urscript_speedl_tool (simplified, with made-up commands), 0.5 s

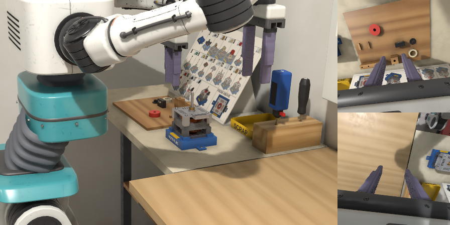R 211 307 1229, 0 100 0, -42 0 91, 64. L 22 468 1757, 0 100 -1, -42 1 91, 45. Base. Camera 575, 1 31 95, 100 -2 0

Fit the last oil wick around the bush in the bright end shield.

right: speedl(in_tool([0.000, 0.000, 0.000, 0.00, 0.00, 0.00]), a=5)
right: rq_move(128)
left: speedl(in_tool([-0.032, 0.132, 0.099, 0.00, 0.00, 0.00]), a=5)
left: rq_move(166)
set_base([0.000, 0.000, 0.000])
